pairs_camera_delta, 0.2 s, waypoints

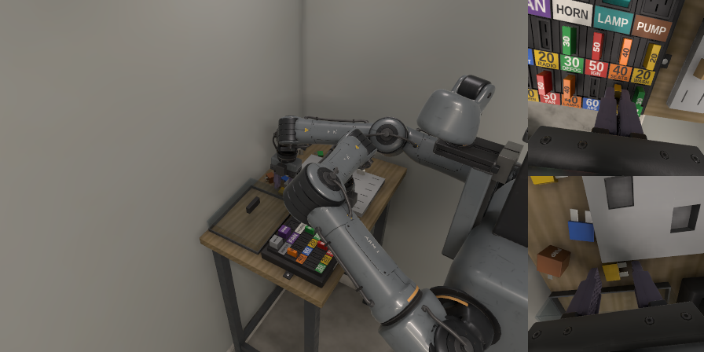R 71 39 1391, -3 81 59, 86 32 -40, 44. L 221 128 1187, 7 77 64, 57 -55 61, 8. Base. Camera 948, -7 -77 -64

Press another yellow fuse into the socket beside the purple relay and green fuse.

R: position x=+0 y=+5 z=+5 rotation rx=+0.0 ry=-0.1 rz=+0.1 | L: position x=+0 y=+5 z=+4 grip=-8
